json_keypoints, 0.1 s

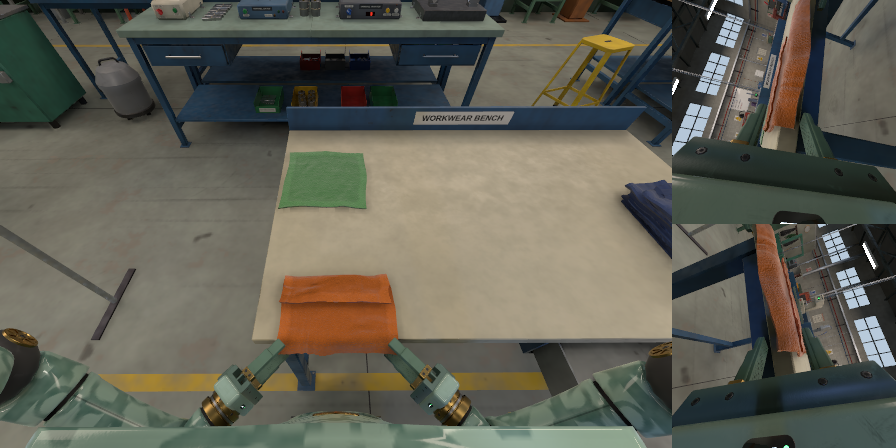R 267 -119 816, 74 67 -6, 9 -1 100, 49. L 265 115 820, 74 -67 -6, -7 0 -100, 49. Base. Head 0 52. Camera 125 0 1417, 62 0 -78, 0 -100 0
{"right": {"points": [178.3, -199.9, 823.0, 263.5, -118.5, 781.8, 269.6, -119.3, 850.4]}, "left": {"points": [176.2, 196.3, 826.4, 262.0, 115.4, 785.6, 267.2, 115.4, 853.9]}, "base": [0.0, 0.0, 0.000], "head": [-0.001, 0.899]}

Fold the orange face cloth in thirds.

{"right": {"points": [179.3, -199.4, 822.4, 263.9, -117.3, 781.2, 270.0, -118.1, 849.9]}, "left": {"points": [177.7, 195.0, 827.0, 263.5, 114.1, 786.2, 268.7, 114.1, 854.5]}}
